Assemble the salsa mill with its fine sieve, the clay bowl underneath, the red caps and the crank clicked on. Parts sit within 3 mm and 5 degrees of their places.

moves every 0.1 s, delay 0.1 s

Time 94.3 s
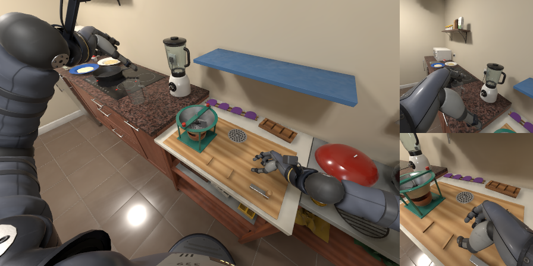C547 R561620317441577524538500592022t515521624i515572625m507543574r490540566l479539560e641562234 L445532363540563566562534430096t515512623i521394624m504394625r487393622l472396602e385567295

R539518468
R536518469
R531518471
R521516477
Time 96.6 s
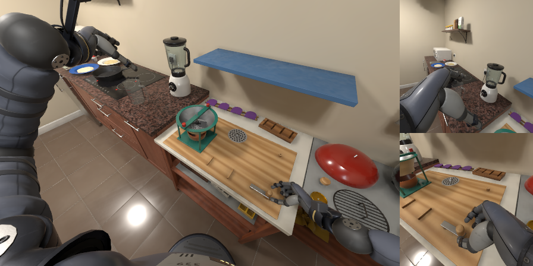C547 R578640298441577525539500592022t515521624i515572625m507543574r490540566l479539560e641557217 L445532363540563566562534430096t515512623i521394624m504394625r487393622l472396602e385567295

R498502500
hold
hold
R501500501500500501500t500504500i500496500
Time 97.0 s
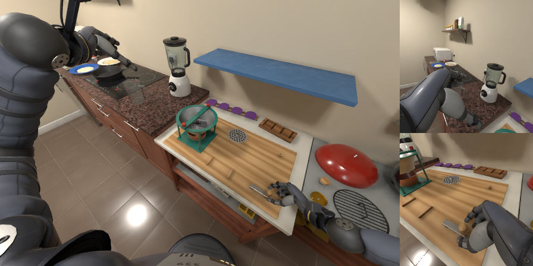C547 R576642299441577525539500592022t515521624i515572625m507543574r490540566l479539560e641559219 L445532363540563566562534430096t515512623i521394624m504394625r487393622l472396602e385567295

Rt500505500i500495500
Ri500495500
Rt500504500i500495500
Rt500503500i500495500
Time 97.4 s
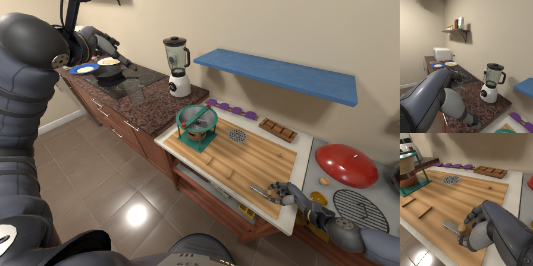C547 R576642299441576525539500592015t515526624i515568625m507543574r490540566l479539560e641559219 L445532363540563566562534430096t515512623i521394624m504394625r487393622l472396602e385567295

Rt500504500i500495500
Rt500504500i500495500
Rt500501500i500494500
Rt500506498i501492497r500500499l500500499
